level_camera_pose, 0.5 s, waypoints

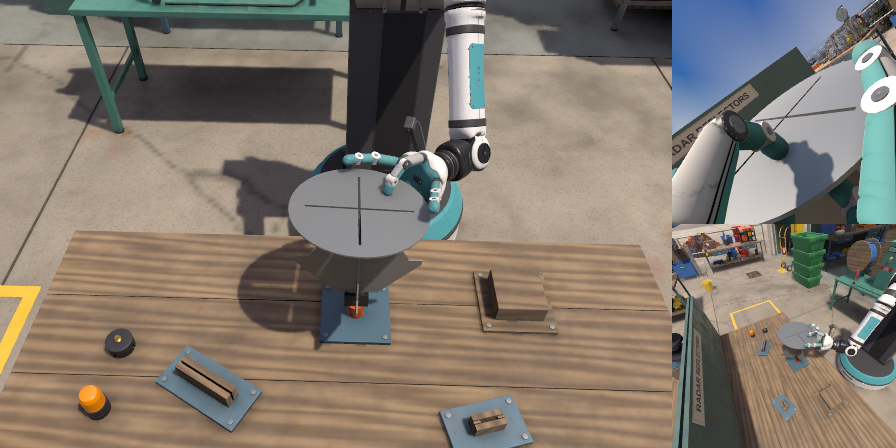R 87 685 689, -72 -18 -67, -8 98 -17, 1, tips 0 -8 132, 89 -29 145, 6 7 132, -5 7 133, -100 -33 140. Base. Camera 976, 1 74 67, 100 -1 0
R522671422428482433492598483001t500500500i500500500m500500500r500500500l500500500 B500500500

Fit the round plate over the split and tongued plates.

R522672421428481433491598482011t500522474m487482480r513482479l499500500
